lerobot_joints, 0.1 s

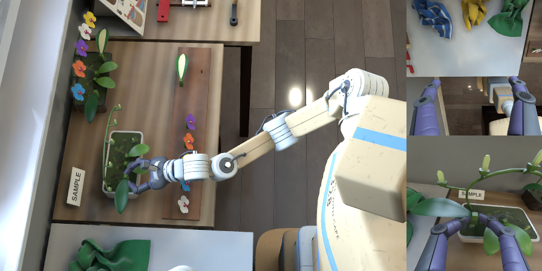R joints 32 6 -39 79 28 -52 102, 630 -190 101, 86 -8 -51, -4 -100 8, 8, tips 0 -12 146, 0 13 147. L joints 141 7 -146 60 -85 64 -150, 453 281 389, 0 0 -100, 0 -100 0, 126, tips 0 75 146, 0 -74 147. Torso joints 496. Base. Camera 322 420 1664, 6 -43 -90, -100 -3 -5
{"right_j1.pos": 32.0, "right_j2.pos": 6.1, "right_j3.pos": -38.7, "right_j4.pos": 79.1, "right_j5.pos": 28.1, "right_j6.pos": -51.9, "right_j7.pos": 102.4, "right_grip.pos": 7, "right_thumb_x.pos": 0.0, "right_thumb_y.pos": -12.3, "right_thumb_z.pos": 145.9, "right_index_x.pos": 0.0, "right_index_y.pos": 12.6, "right_index_z.pos": 146.9, "left_j1.pos": 141.4, "left_j2.pos": 6.6, "left_j3.pos": -146.0, "left_j4.pos": 59.8, "left_j5.pos": -84.7, "left_j6.pos": 64.1, "left_j7.pos": -150.3, "left_grip.pos": 100, "left_thumb_x.pos": 0.0, "left_thumb_y.pos": 74.5, "left_thumb_z.pos": 146.0, "left_index_x.pos": 0.0, "left_index_y.pos": -74.1, "left_index_z.pos": 146.5, "t1.pos": 495.9, "forward.pos": 0.0, "left.pos": 0.0, "turn_left.pos": 0.0}

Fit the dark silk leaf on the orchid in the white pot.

{"right_j1.pos": 31.5, "right_j2.pos": 5.8, "right_j3.pos": -38.6, "right_j4.pos": 77.6, "right_j5.pos": 27.7, "right_j6.pos": -50.2, "right_j7.pos": 102.9, "right_grip.pos": 0, "right_thumb_x.pos": 0.0, "right_thumb_y.pos": -1.0, "right_thumb_z.pos": 141.0, "right_index_x.pos": 0.0, "right_index_y.pos": -5.8, "right_index_z.pos": 138.5, "left_j1.pos": 141.4, "left_j2.pos": 6.6, "left_j3.pos": -146.0, "left_j4.pos": 59.8, "left_j5.pos": -84.7, "left_j6.pos": 64.1, "left_j7.pos": -150.3, "left_grip.pos": 100, "left_thumb_x.pos": 0.0, "left_thumb_y.pos": 74.5, "left_thumb_z.pos": 146.0, "left_index_x.pos": 0.0, "left_index_y.pos": -74.1, "left_index_z.pos": 146.5, "t1.pos": 495.9, "forward.pos": 0.0, "left.pos": -0.2, "turn_left.pos": 0.0}
